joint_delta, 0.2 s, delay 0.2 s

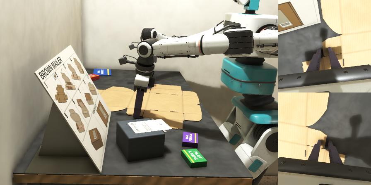R joints 65 24 -60 87 69 -101 63, 506 -100 865, 1 12 -99, -15 -98 -12, 28. L joints 95 45 -104 79 -81 71 -157, 566 271 866, 10 -13 -99, -16 -98 12, 27. Torso joints 330. Camera 623 1323 1282, -6 -95 -30, -100 4 4

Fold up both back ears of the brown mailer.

R538444468451487480526499 L520467490523467513557500
